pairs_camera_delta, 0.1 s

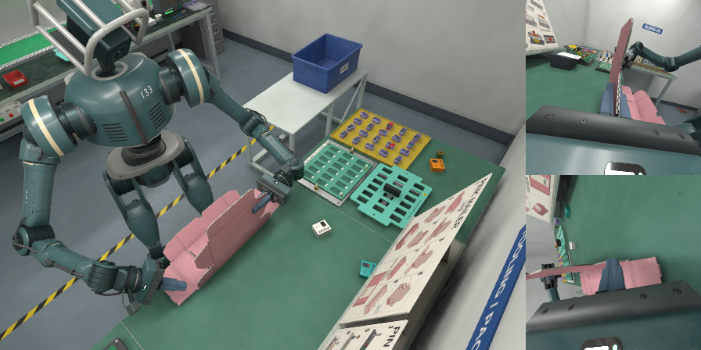R -228 312 912, 81 29 51, -44 88 19, 0. L -27 102 995, -65 59 -48, -76 -48 45, 2. Base. Camera 1755, -6 -67 -74

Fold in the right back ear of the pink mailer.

R: position x=+28 y=+7 z=+11 rotation rx=-0.1 ry=-1.3 rz=-1.5 | L: position x=-4 y=+3 z=+9 rotation rx=+0.5 ry=+0.5 rz=+0.2 grip=-2 | base forward=+0 left=+0 turn_left=+0.0
